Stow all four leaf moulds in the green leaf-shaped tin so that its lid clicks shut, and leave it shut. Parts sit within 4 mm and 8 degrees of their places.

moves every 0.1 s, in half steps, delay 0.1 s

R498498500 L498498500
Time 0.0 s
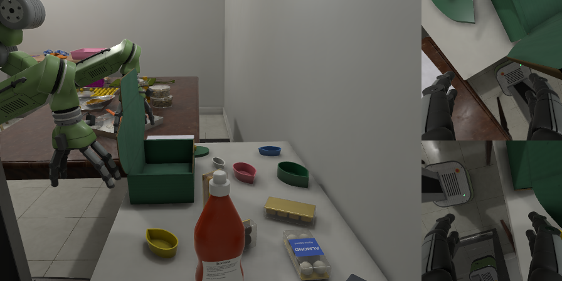C520 R423587428508599506598493481126t518426647i518574647m482574647r482426647e345546435 L431587531503600491451494413126t518574647i518426647m482426647r482574647e355545534

Re502508499
hold
hold
hold
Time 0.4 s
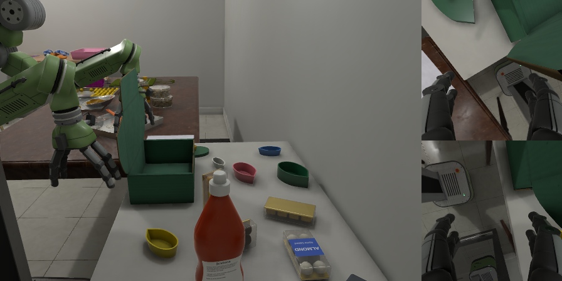C520 R423587428508599506598493481126t518426647i518574647m482574647r482426647e345547434 L431587531503600491451494413126t518574647i518426647m482426647r482574647e355546534

R495498495500498500500t500502500i500499500m500499500r500501500 L498498501
R492496484502494500500t500507500i500493500m500493500r500507500 L500494502
R498498500500500500500t500512500i500488500m500488500r500512500 L498498500
Rt500511500i500489500m500489500r500511500
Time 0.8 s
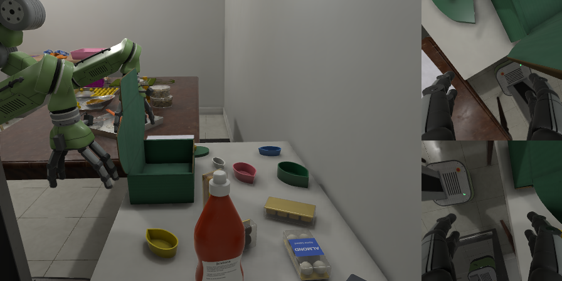C520 R423586426508599507598493483122t518431647i518569647m482569647r482431647e345547434 L431586531502600491451494413126t518574647i518426647m482426647r482574647e355545534

Rt500509499i500490499m500490499r500510499
Rt500506500i500489500m500489500r500511500
Rt500505500i500489500m500489500r500511500
Rt500505500i500488500m500488500r500512500
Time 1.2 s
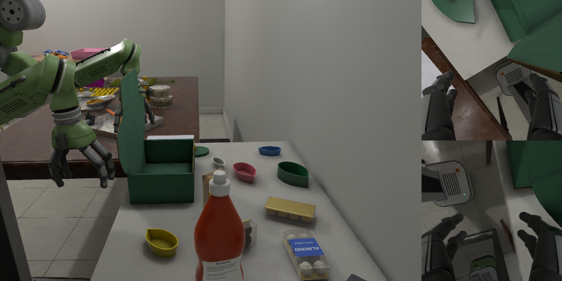C520 R423587428508600506598493482097t518442647i518555647m482555647r482445647e345547434 L431587531502600491451494413126t518574647i518426647m482426647r482574647e355546534

Rt500506500i500489500m500489500r500511500
Rt500508500i500489500m500489500r500511500
Rt500508500i500488500m500488500r500512500
Rt500509500i500488500m500488500r500512500
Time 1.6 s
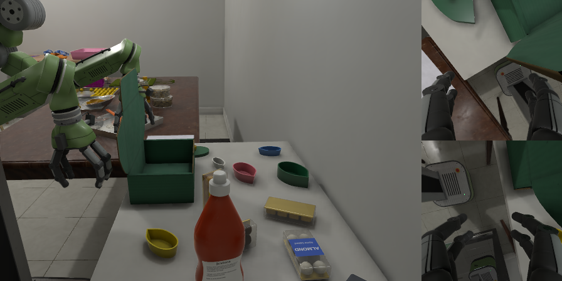C520 R423587428508599506598493482076t518450647i518542647m482542647r482458647e345547434 L431587531502600491451494413126t518574647i518426647m482426647r482574647e355546534

Rt500509500i500495500m500495500r500505500
Rt500509500i500495500m500495500r500505500
Rt500511500
Rt500507499i500487497m500487497r500513497
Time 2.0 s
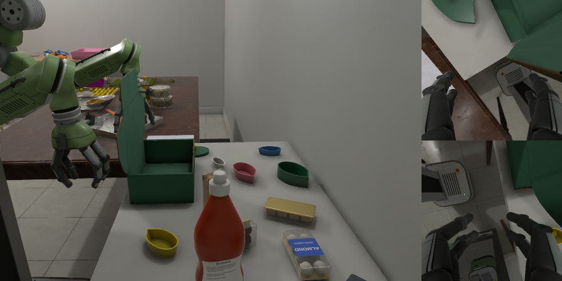C520 R423587428508599506598493482056t518461647i518534647m482534647r482466647e345547434 L431587531502600491451494413126t518574647i518426647m482426647r482574647e355546534

Rt500501500i500499500m500499500r500501500
Rt500502500i500499500m500499500r500501500
R497500497498498501500i500505501m500505501r500495501 L498496501
R494498492492492506500 L498494501
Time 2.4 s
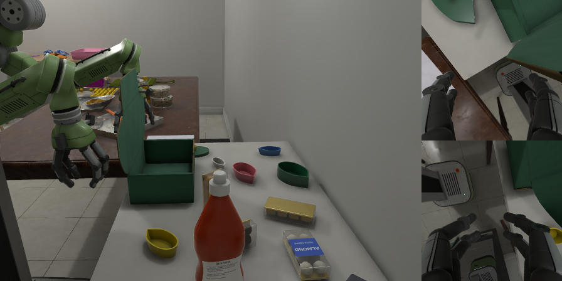C520 R423587428508600506598493482047t518466647i518529646m482529646r482471646e345547434 L431587531502600491451494413126t518574647i518426647m482426647r482574647e355546534

R491496486488486514500 L500492502
R490498481485482519500e525482498 L501488504
R492498475482480522500e532482497 L501484504e504496501
R495498468484478523500e521490499 L501480504e508496500
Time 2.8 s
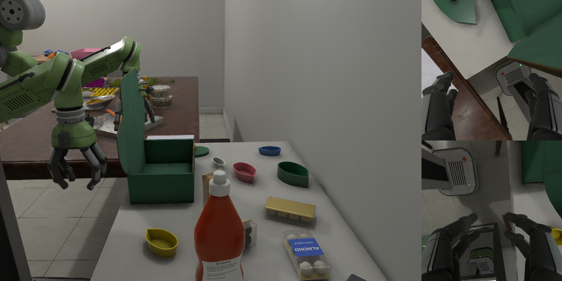C520 R422586424497600497600502493047t518468647i518531646m482531646r482469646e348544434 L431585531503600491451494413126t518574647i518426647m482426647r482574647e356545534

R504496451491476518500 L503478505
R516496436498474516500e549484485 L502476507e506494501
R528494418505474512500e561492476 L501476506e508496502
R540494413511474507500 L501476502500500498500
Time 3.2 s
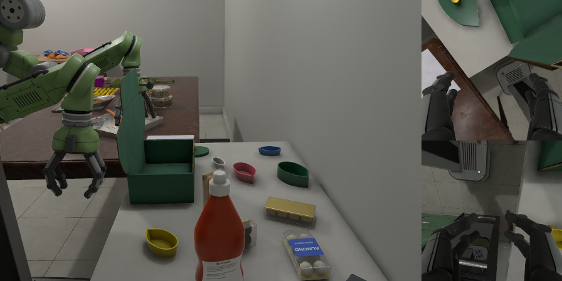C520 R423586413485599491598516510047t518468647i518531646m482531646r482469646e357541433 L432580532503600491451494413126t518574647i518426647m482426647r482574647e357543534

R547496415514472503500 L502474500501500494500
R556498429512468501500 L500472498502500490500
R568504457509466496500 L499472498503500488500
R581508480509464490500 L499470498503500486500
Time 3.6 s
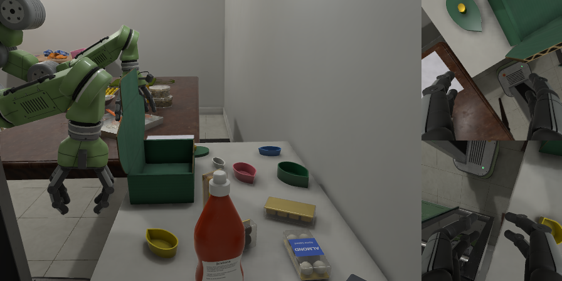C520 R434586397483599497594517531047t518468647i518531646m482531646r482469646e371538425 L433575532508599493451497413126t518574647i518426647m482426647r482574647e357542534

R589510497507464487500e561500484 L499470496504498484500
R592510502505462487500 L501470496504498483500
R594512504504462484500 L499472494504500483500
R594512504504464484500 L499470494504500483500
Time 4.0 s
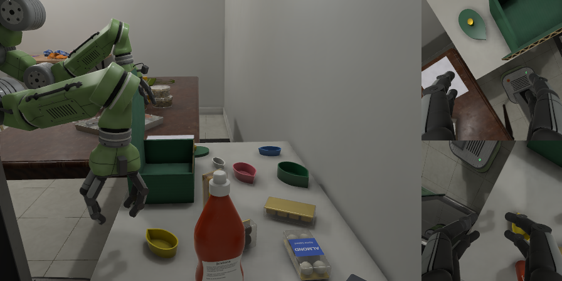C520 R453588395490600499583509555047t518468647i518531646m482531646r482469646e385537421 L434569532519598496452506413126t518574647i518426647m482426647r482574647e354544534

R587516505504466484500 L499472494502500484500
R571522505501470486500 L499476496501500486500
R548530505500480490500 L497482497503498488500
R525532506499490494500 L497484497502498490500
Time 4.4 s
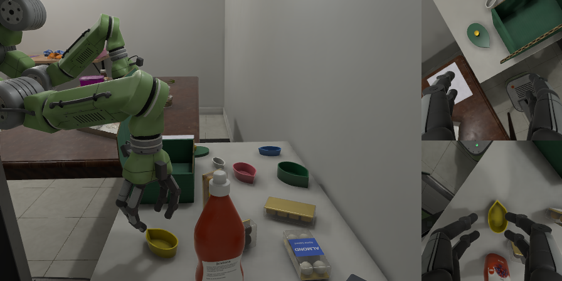C520 R470592396498600500569502572047t518468647i518531646m482531646r482469646e396537418 L434564530530595498453513413126t518574647i518426647m482426647r482574647e351546533

R509526504 L497488497501500494500
R501514502501498496500 L498492500501500496500
hold
R498502501
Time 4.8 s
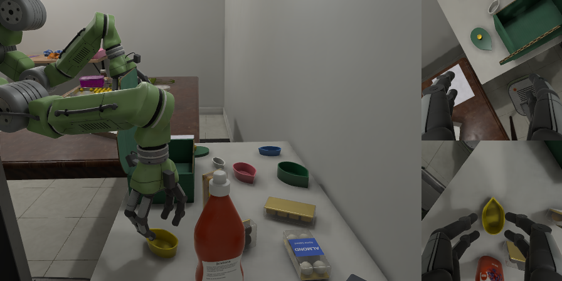C520 R472597396500600500567500575047t518468647i518531646m482531646r482469646e398538418 L434561530534594499454516413126t518574647i518426647m482426647r482574647e350547533

hold
hold
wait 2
R497496503 L496498501
R495494503
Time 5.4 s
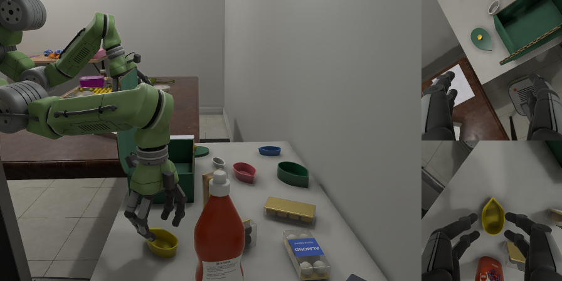C520 R472597396500600500567500575047t518468647i518531646m482531646r482469646e398539418 L434561530534594499454516413126t518574647i518426647m482426647r482574647e350547533

hold
R498498501
hold
hold
R500504500
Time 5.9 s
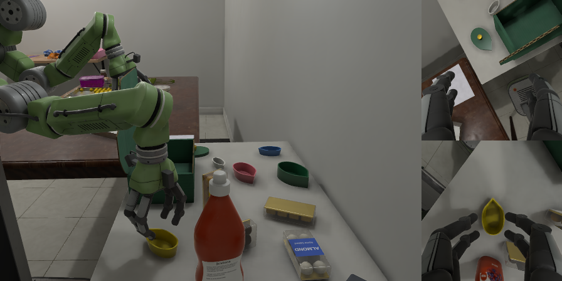C520 R472597396500600500567500574047t518468647i518531646m482531646r482469646e398539418 L434561530534594499454516413126t518574647i518426647m482426647r482574647e350547533

R502512500
R504522501
R503530503498500500500
R501528502
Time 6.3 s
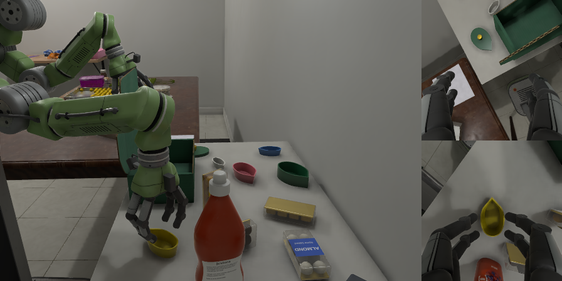C520 R473599396500600500567500574047t518468647i518531646m482531646r482469646e398539418 L434561530534594499454516413126t518574647i518426647m482426647r482574647e350547533

R500518502t500502500i500499500m500499500r500501500
R500506500500500500500t500505500i500495500m500495500r500505500
hold
Rt500500499i500495500m500495500r500499500
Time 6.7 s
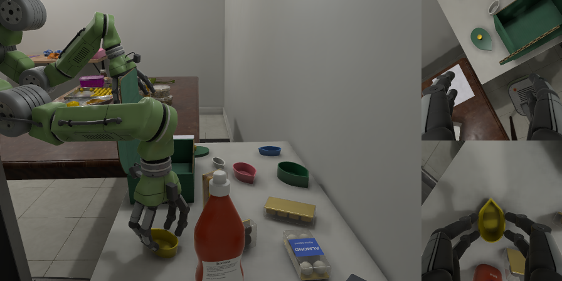C520 R473604397500600500567500575045t518470647i518531646m482531646r482469646e399541419 L434561530534594499454516413126t518574647i518426647m482426647r482574647e350547533

Rt500502499i500497499m500497499r500503499
Rt500507499i500491498m500491498r500509498
hold
R496496501
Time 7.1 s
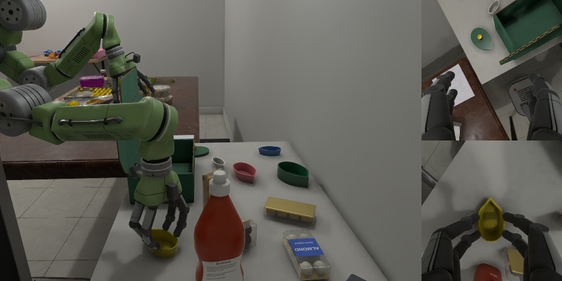C520 R473604396500600500567500574037t518473646i518526646m482526646r482472646e399540418 L434561530534594499454516413126t518574647i518426647m482426647r482574647e350547533

R496490501t500503499
R496472499500496500500
R492452498500490500500
R486438497500478500500
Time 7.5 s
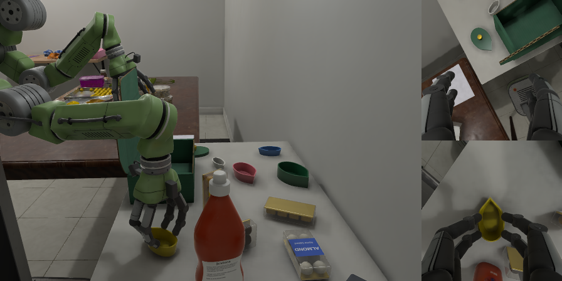C520 R473601396500600500566500575033t518476646i518525646m482525646r482473646e399540418 L434561530534594499454516413126t518574647i518426647m482426647r482574647e350547533

R479430495500466500500
R475424492500458500500
R472424489500454500500
R468424488500454502500
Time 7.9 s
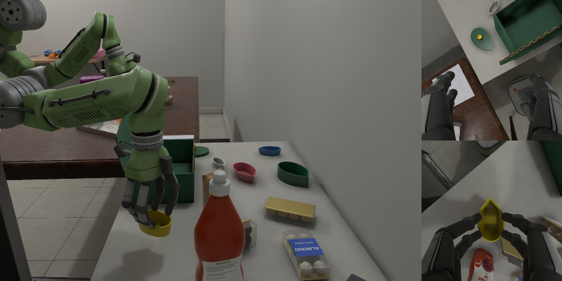C520 R470588395501600500548500588033t518476646i518525646m482525646r482473646e396535418 L434561530534594499454516413126t518574647i518426647m482426647r482574647e350547533

R462422487500454502500
R454420485500454502500
R447420481500456502500
R443424480500458502500
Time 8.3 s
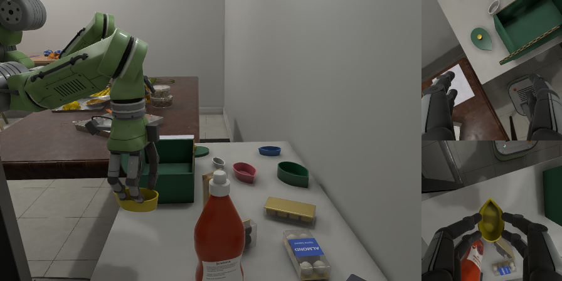C520 R462572392501600499518500598033t518476646i518525646m482525646r482473646e391527418 L434561530534594499454516413126t518574647i518426647m482426647r482574647e350547533

R447430481500462502500
R460448486500472502500e480466497
R473466491501482502500e491482496
R487484495501490502500
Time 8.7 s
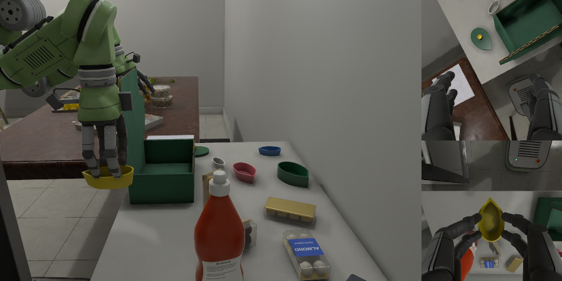C520 R452558388501600499492501600033t518476646i518525646m482525646r482473646e384519418 L434561530534594499454516413126t518574647i518426647m482426647r482574647e350547533

hold
hold
hold
hold
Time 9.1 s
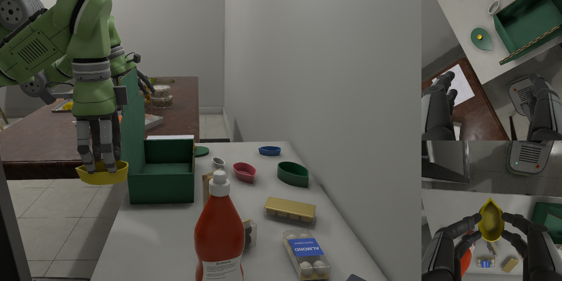C520 R451556388500600500487500599033t518476646i518525646m482525646r482473646e384518417 L434561530534594499454516413126t518574647i518426647m482426647r482574647e350547533

B501498503
B502493510
B504486520
B507480530
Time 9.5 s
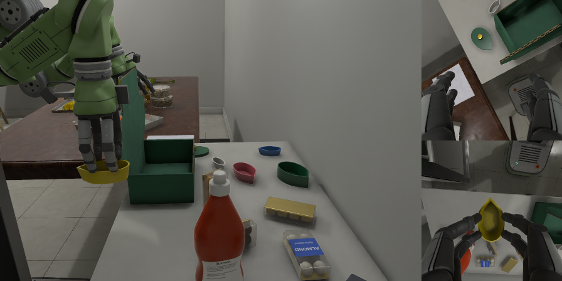C520 R452556388500600500486500599033t518476646i518525646m482525646r482473646e385518417 L434561530534594499455516412126t518574647i518426647m482426647r482574647e350547533

B510474538
B512469546
B513463554
B515459562
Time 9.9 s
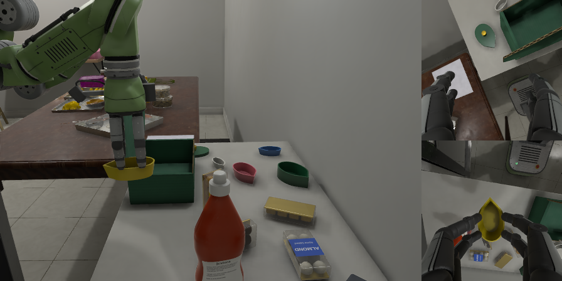C520 R465556392500600500476500597033t518476646i518525646m482525646r482473646e395518413 L432561531534594503464516408126t518574647i518426647m482426647r482574647e348547525

B517455568
B519452572
B520449577
B522446581
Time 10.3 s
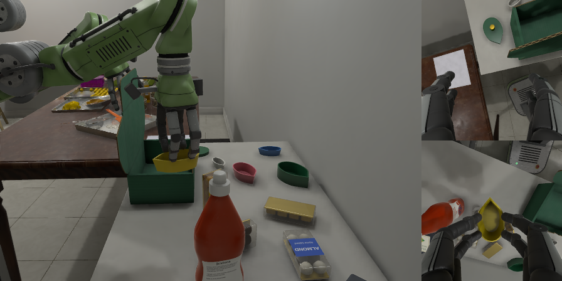C520 R487556402500600500458500591033t518476646i518525646m482525646r482473646e414518410 L428561532533594509482516403126t518574647i518426647m482426647r482574647e347547510

L500500500 B522444584
B523443585
B523443586
B523443586
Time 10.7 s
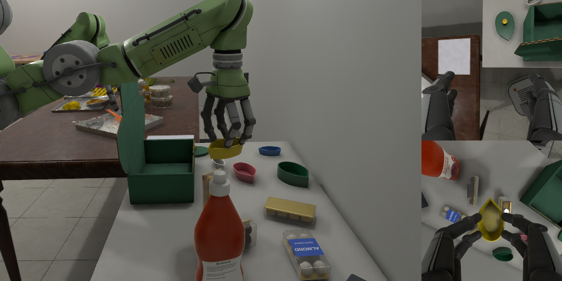C520 R512556420500600500438500578033t518476646i518525646m482525646r482473646e439518410 L423561532530594517506516401126t518574647i518426647m482426647r482574647e350547492

B522444584
R495498503 B522446582
B521449578
B519451574
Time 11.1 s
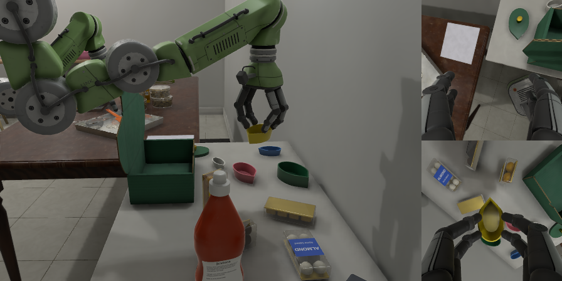C520 R531557444500600500421500561033t518476646i518525646m482525646r482473646e463518417 L419561532525594524530516406126t518574647i518426647m482426647r482574647e357547475

B517454569
B516458562
B514463556
B512468548
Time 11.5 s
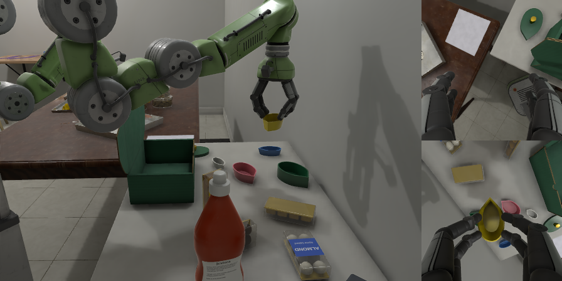C520 R543557467500600500410500544033t518476646i518525646m482525646r482473646e481518427 L415561530519594528548516414126t518574647i518426647m482426647r482574647e366547462

B509474539
B507479531
B505485522
B503491513
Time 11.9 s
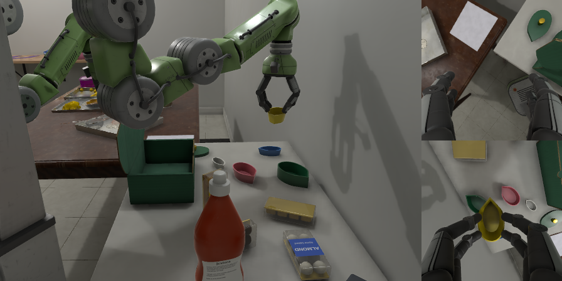C520 R548557482500600500405500532033t518476646i518525646m482525646r482473646e491518434 L413561529516594530558516420126t518574647i518426647m482426647r482574647e372547455

hold
hold
hold
hold
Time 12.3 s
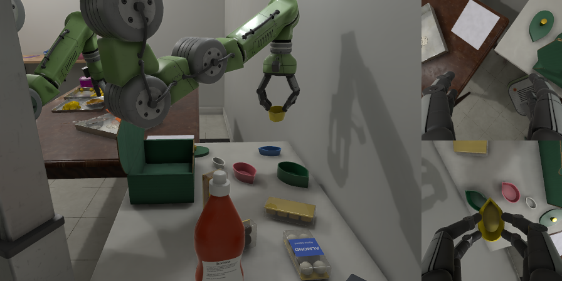C520 R548557484500600500405500530033t518476646i518525646m482525646r482473646e493518436 L412561529515594531560516421126t518574647i518426647m482426647r482574647e373547454

hold
hold
R493504496500496500500
R483508496500490500500
